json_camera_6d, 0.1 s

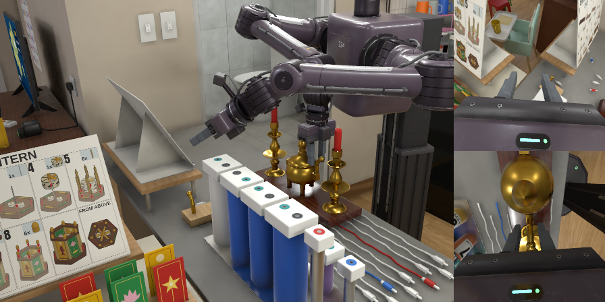R 273 26 1346, 6 92 38, 85 -25 46, 30. L -64 -35 1089, -69 42 59, 46 -38 80, 44. Base. Camera 733, -5 -92 -39
{"right": {"position": [0.273, 0.026, 1.346], "rotation": [-0.516, -0.301, 0.802, 0.854, -0.247, 0.457], "gripper": 0.030}, "left": {"position": [-0.064, -0.035, 1.089], "rotation": [-0.559, -0.827, -0.070, 0.459, -0.378, 0.804], "gripper": 0.044}, "base": [0.000, 0.000, 0.000]}

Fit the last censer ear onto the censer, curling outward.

{"right": {"position": [0.269, -0.014, 1.332], "rotation": [-0.532, -0.302, 0.791, 0.845, -0.252, 0.472], "gripper": 0.030}, "left": {"position": [-0.076, -0.050, 1.110], "rotation": [-0.678, -0.719, -0.156, 0.222, -0.402, 0.888], "gripper": 0.036}, "base": [0.000, 0.000, 0.000]}
